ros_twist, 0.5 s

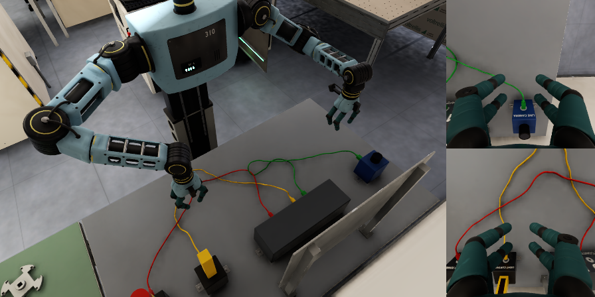R 384 -231 160, 0 0 -100, 0 100 0, 27, tips 18 -22 131, 19 22 131, -19 22 131, -19 -22 131. L 412 413 148, 1 1 -100, 3 100 1, 47, tips 18 31 131, 19 -32 131, -19 -31 131, -19 32 131. Base. Camera 826 -325 966, -54 28 -79, 53 84 -6

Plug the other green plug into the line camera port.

right_twist: {linear: {x: 0.001, y: 0.000, z: 0.000}, angular: {x: 0.00, y: 0.00, z: 0.00}}
right_gripper: {position: 0.028}
right_thumb: {thumb_x: 0.000, thumb_y: 0.000, thumb_z: 0.000}
right_index: {index_x: 0.000, index_y: 0.000, index_z: 0.000}
right_middle: {middle_x: 0.000, middle_y: 0.000, middle_z: 0.000}
right_ring: {ring_x: 0.000, ring_y: 0.000, ring_z: 0.000}
left_twist: {linear: {x: 0.001, y: 0.000, z: 0.000}, angular: {x: 0.00, y: 0.00, z: 0.00}}
left_gripper: {position: 0.046}
left_thumb: {thumb_x: 0.000, thumb_y: 0.000, thumb_z: 0.000}
left_index: {index_x: 0.000, index_y: 0.000, index_z: 0.000}
left_middle: {middle_x: 0.000, middle_y: 0.000, middle_z: 0.000}
left_ring: {ring_x: 0.000, ring_y: 0.000, ring_z: 0.000}
cmd_vel: {linear: {x: 0.000, y: 0.000}, angular: {z: 0.000}}
